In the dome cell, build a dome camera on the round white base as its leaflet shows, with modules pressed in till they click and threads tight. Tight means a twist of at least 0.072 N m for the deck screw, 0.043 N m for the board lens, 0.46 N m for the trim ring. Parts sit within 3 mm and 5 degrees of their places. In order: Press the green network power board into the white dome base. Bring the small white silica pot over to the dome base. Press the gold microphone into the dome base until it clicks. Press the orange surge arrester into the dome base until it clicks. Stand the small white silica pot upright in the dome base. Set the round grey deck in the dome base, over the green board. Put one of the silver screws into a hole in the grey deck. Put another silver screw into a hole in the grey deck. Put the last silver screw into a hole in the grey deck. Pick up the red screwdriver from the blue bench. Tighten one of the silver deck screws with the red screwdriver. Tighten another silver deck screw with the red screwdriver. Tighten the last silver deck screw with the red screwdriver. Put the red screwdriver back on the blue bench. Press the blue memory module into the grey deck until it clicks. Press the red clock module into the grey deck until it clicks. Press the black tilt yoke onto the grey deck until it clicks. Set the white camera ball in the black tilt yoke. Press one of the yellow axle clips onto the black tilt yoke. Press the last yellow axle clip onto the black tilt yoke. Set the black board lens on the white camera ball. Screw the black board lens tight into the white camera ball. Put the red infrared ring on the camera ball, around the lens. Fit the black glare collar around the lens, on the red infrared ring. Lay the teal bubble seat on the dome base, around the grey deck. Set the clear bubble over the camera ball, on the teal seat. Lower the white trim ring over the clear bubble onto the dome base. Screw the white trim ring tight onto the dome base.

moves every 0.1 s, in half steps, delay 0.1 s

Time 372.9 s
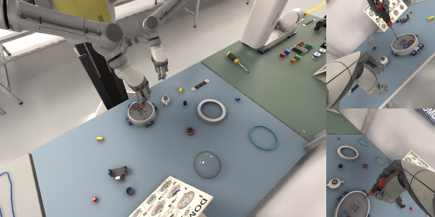C555 R473625355501600501568500426026t515528634i525570636m507571635r489565632e388527343 L488651415500600500461500592042t514478634i526420635m507420635r489456571e542552473

R498500502498600502500t494518495
R498498502498582502500t494518495e568518536
R496500502498556502500t494518495
R496500502498526502500t494518495
Rt494518495
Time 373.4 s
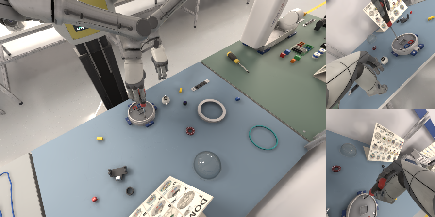C555 R474625355501600500495500400026t515528634i525569636m507571635r489565632e406530352 L489651415500600500461500592042t514478634i526420635m507420635r489456571e542552473

Rt494518495
Rt494518496
R496498500500512500500t494518496
R496498500500536500500t494518495
R498500500500540500500t494518495
